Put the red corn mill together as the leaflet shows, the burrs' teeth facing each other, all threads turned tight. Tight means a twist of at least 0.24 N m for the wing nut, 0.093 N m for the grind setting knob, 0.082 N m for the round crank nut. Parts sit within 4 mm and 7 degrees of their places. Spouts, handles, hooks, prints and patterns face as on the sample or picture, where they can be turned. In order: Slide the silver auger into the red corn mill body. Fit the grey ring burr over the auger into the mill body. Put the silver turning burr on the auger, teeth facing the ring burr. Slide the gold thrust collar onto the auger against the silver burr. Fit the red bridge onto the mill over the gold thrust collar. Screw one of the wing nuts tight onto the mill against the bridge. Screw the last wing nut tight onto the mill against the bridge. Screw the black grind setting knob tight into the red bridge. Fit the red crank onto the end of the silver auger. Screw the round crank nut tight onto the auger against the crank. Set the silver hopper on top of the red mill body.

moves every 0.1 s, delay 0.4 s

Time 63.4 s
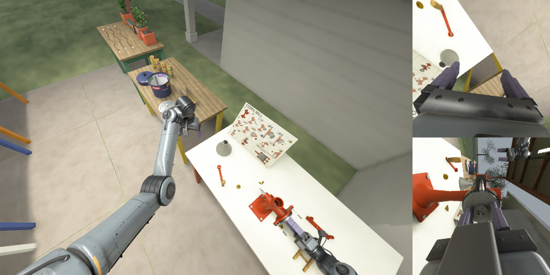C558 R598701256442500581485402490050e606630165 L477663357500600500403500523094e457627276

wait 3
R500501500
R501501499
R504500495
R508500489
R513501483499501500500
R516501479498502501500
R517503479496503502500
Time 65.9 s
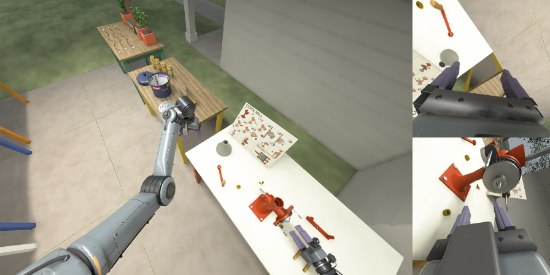C558 R611713244472539588511411543054e590632146 L477663357500600500403500523094e457627276

R501510500486510505500
R501510500486510505500
R501509500487510504500
R501509500487509505500
R501509500486509505500
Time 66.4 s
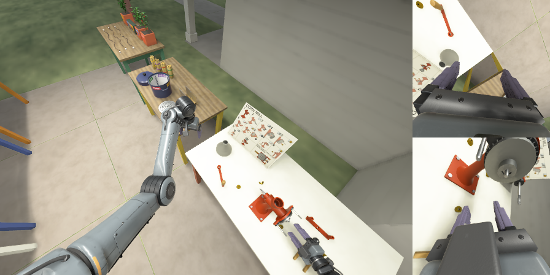C558 R612718244484558580530426560054e583633143 L477663357500600500403500523094e457628276

R501509501486510505500e498507508
R500510500487510505500
R499510500487509505500
R500509500486509505500
R500508500486510505500
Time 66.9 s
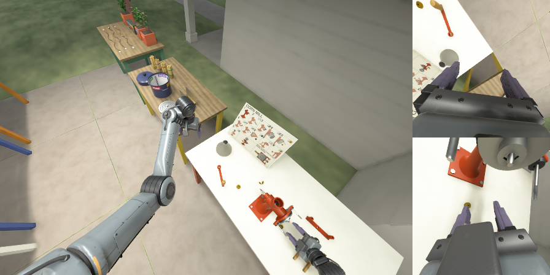C558 R613724244491576565548446570054e581635144 L477663357500600500403500523094e457628276

R499509500486510505500
R499509500486510505500
R499508501487509505500
R498508501487509505500
R498508500487509505500
